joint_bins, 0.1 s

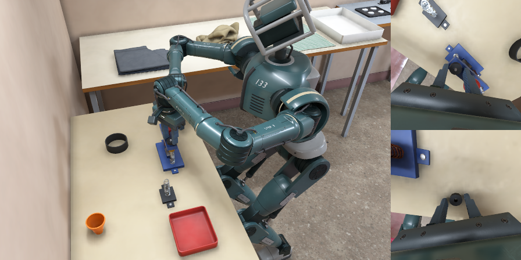R joints 88 43 -90 120 -92 90 -127, 378 -141 820, -1 0 -100, 39 -92 0, 40. L joints 101 25 -85 93 100 -99 -80, 454 70 935, 0 0 -100, 50 -87 -1, 36. Torso joints 266. Base. Camera 614 945 1691, -21 -74 -63, -96 28 -1

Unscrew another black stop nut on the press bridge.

132 128 132 127 134 133 127 92 127 128 128 128 127 128 128 83 128 128 128 128
